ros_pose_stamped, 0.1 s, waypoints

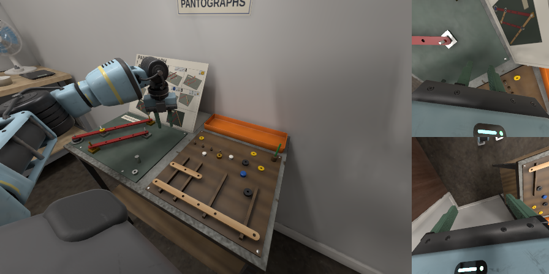R 384 -198 228, 0 0 -100, 0 100 0, 110. L 537 471 70, -1 0 -100, 75 -67 0, 35. Base. Head 34 39. Camera 210 48 415, 64 44 -63, 56 -83 0
right_pose: {position: {x: 0.3841, y: -0.1976, z: 0.2280}, orientation: {x: 0.000, y: 1.000, z: 0.000, w: 0.000}}
right_gripper: {position: 0.1100}
left_pose: {position: {x: 0.5366, y: 0.4715, z: 0.0704}, orientation: {x: -0.913, y: -0.408, z: 0.004, w: 0.000}}
left_gripper: {position: 0.0346}
base: {forward: 0.0000, left: 0.0000, turn_left: 0.000}
head: {pan: 0.600, tilt: 0.681}

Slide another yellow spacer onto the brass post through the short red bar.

right_pose: {position: {x: 0.3840, y: -0.1977, z: 0.2281}, orientation: {x: 0.000, y: 1.000, z: 0.000, w: 0.000}}
left_pose: {position: {x: 0.5766, y: 0.4049, z: 0.0692}, orientation: {x: -0.914, y: -0.405, z: 0.003, w: -0.001}}
base: {forward: 0.0000, left: 0.0002, turn_left: -0.001}
head: {pan: 0.594, tilt: 0.682}
